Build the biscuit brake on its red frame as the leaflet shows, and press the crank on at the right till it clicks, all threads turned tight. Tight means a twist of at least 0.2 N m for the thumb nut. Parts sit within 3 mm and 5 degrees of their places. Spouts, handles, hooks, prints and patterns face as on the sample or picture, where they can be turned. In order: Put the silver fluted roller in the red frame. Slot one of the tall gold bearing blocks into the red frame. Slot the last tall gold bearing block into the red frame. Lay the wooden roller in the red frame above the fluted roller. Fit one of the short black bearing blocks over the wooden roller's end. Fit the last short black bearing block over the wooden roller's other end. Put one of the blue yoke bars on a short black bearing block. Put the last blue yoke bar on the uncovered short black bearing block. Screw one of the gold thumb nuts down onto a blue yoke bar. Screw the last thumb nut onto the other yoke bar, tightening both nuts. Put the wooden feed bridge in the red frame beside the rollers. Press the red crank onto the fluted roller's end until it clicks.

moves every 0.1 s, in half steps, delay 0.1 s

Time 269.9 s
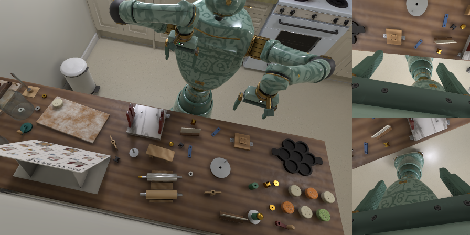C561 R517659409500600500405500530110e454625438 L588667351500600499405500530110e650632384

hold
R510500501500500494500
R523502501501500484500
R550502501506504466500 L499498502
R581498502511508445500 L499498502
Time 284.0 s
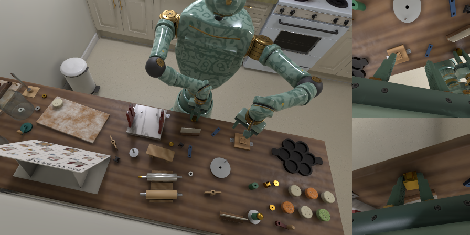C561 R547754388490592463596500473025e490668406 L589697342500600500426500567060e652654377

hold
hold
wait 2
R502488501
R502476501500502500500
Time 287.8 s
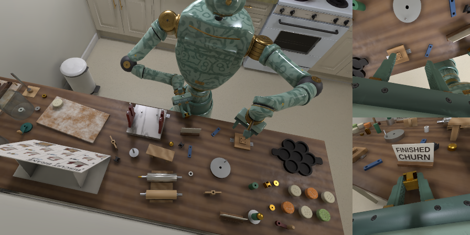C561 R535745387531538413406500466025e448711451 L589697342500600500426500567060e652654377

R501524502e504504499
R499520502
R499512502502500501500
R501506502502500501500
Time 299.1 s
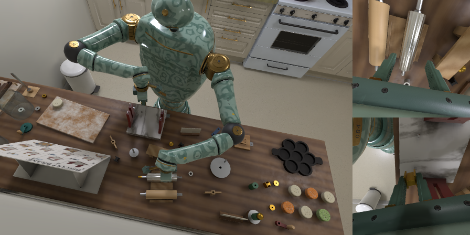C561 R473725397499600500510500401021e404658413 L506734303500600500499500600060e573679332

L502500501
hold
hold
hold
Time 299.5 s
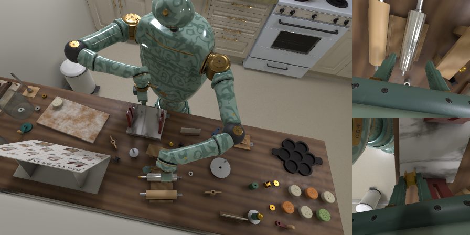C561 R474725396499600500510500401021e404658413 L506735303500600500499500600060e573679332

hold
L502500499
L504502495
L506504494
L506504494
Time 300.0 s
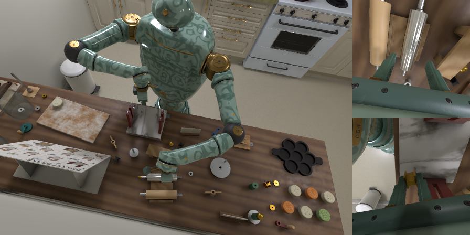C561 R474725396499600500510500401021e404658413 L507735302500600500499500600060e573679332

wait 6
L499498502
hold
hold
hold
L498510501
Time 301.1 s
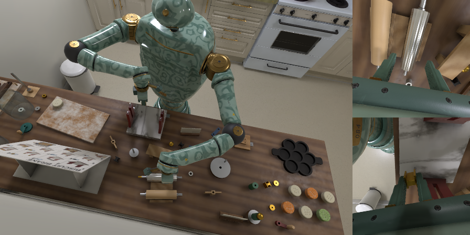C561 R474725396499600500510500401021e404658413 L507735301500600500499500600060e573679332

L494522500
L489540501498500499500
L487554500
L492552500
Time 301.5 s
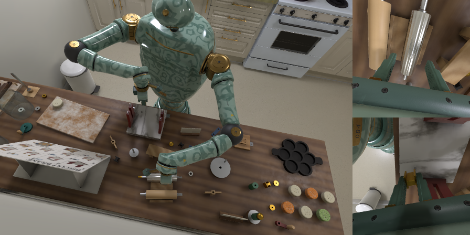C561 R474725396499600500510500401021e404658413 L506741301500600500499500600060e571682333

L498542499
L501530502
L501520502
hold
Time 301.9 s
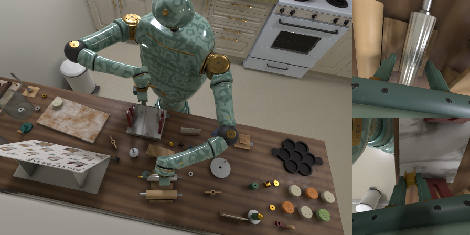C561 R474725396499600500510500401021e404658413 L505750301500600499499501600060e569687334

hold
L500498500
hold
L500500500500500500460
L499500502500500500460
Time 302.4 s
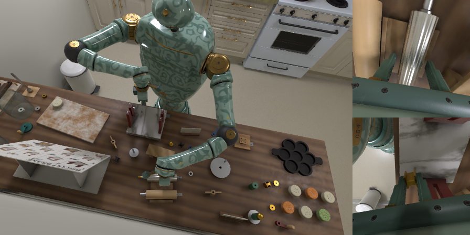C561 R474725396499600500510500401021e404658413 L505752301500600499499501600060e569688334

L499498502500500500460
L500498500500500500490
L500498500500500500490
L502498501500500500490
hold
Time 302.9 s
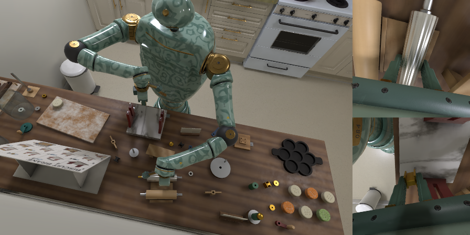C561 R474725396499600500510500401021e404658413 L505752301500600500499500600039e569688334

hold
R489496509500502500500 L499488502
R475490520500504500500 L499476502
R456484535500508500500 L499456502
R445482544500512500500 L498438506
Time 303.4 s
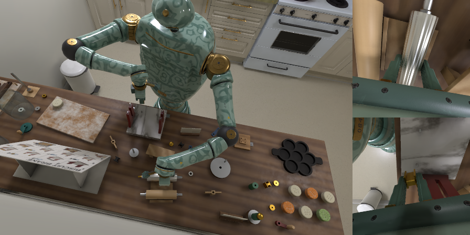C561 R470724399499600500508500400021e402657415 L505749301500600500499500600039e569687334

R452488535500510500500 L491418524499504502500
R466494521 L486412546500506500500
R484496510501502502500 L481418561500506500500
L478424573500506500500
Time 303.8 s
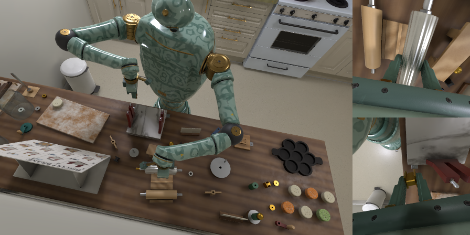C561 R460722405500600500502500400021e393655427 L503733308500600499502501600039e571679332

L476428578502506501500
L475434582502506501500
L472438586502506501500
L471444587501506498500
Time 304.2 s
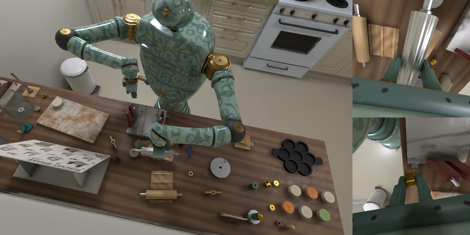C561 R460722405499600500502500400021e393655427 L497718324500600499506501600039e570670331

L473448590500506500500
L472452594502506501500
L471458596502506501500
L472466598500506500500
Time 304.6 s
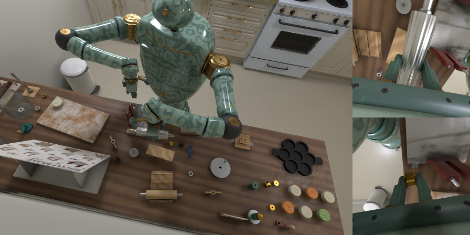C561 R460722405499600500502500400021e393655427 L491708344500600499510501599039e563661330

L472478600502506501500
L472488600502506501500
L475506597502506501500
L478520587500506500500e436512510
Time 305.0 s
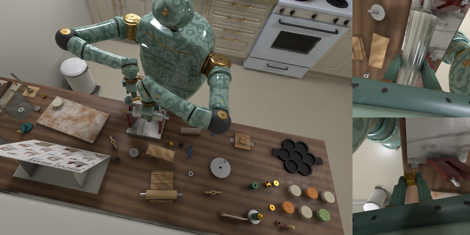C561 R460722405499600500502500400021e393655427 L484705365500600499515501599039e550654332

L485524558e454522507
L493522531502504501500e475516505
L498512514
hold
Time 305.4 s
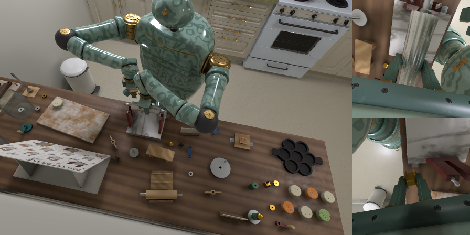C561 R460722405499600500502500400021e393655427 L481711376501600500518500598039e540657334

hold
hold
L498506501
L494518500500498500500
L491526502
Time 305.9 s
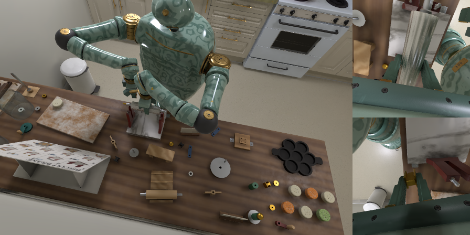C561 R460722405499600500502500400021e393655427 L481712376500600500518500598039e539658334

L493530502498498501500
L498528501
L499520502
L501514502
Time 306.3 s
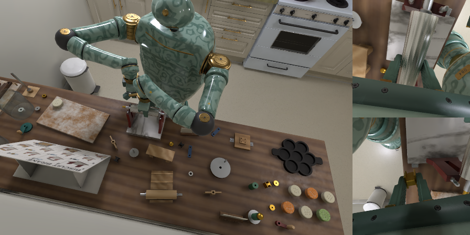C561 R460722405499600500502500400021e393655427 L479720376500600499516501599039e537664334

L502510501
hold
hold
L499496502
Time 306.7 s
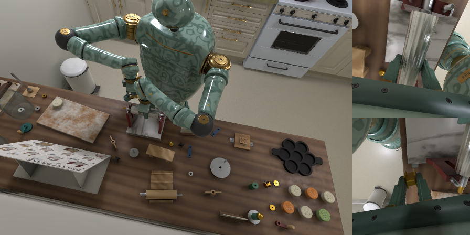C561 R460722405499600500502500400021e393655427 L479722376500600499516501599039e538665334

hold
hold
L500506500
L500520500
L499538502
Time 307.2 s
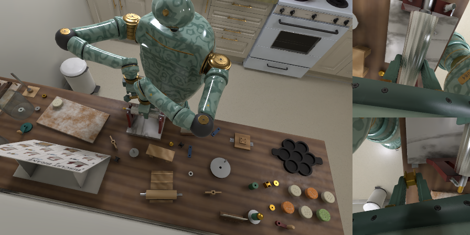C561 R460722405499600500502500400021e393655427 L479724376500600499517501599039e537666334

L499550502
L499554502e503552503
L499550502
L499536502
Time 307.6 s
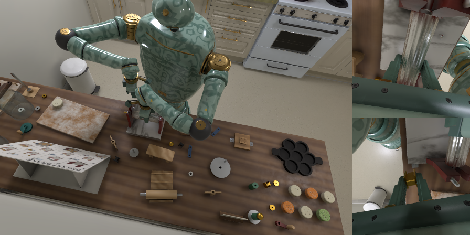C561 R460722405499600500502500400021e393655427 L479737376500600499517501599039e538677335

L499524502
L499514502
L500510500
L500504500
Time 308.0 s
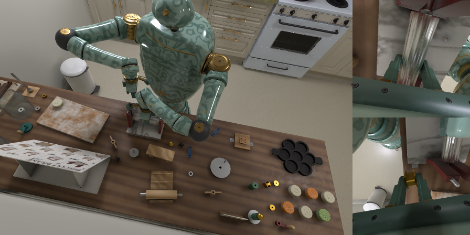C561 R460722405499600500502500400021e393655427 L479741376501600499517501599039e538680335

hold
hold
hold
L499500502501500502511
L499498502
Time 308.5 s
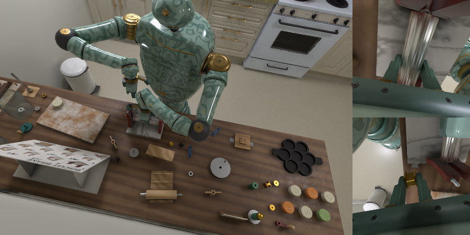C561 R460722405499600500502500400021e393655427 L479742376501600499517501599050e538681335

hold
hold
hold
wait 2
L500490500
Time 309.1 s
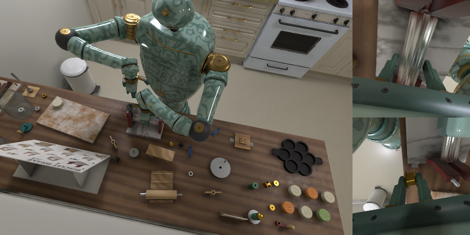C561 R460722405499600500502500400021e393655427 L479742376500600499517501599050e538681335

L500476500
L500458500
L502442501
L502434501
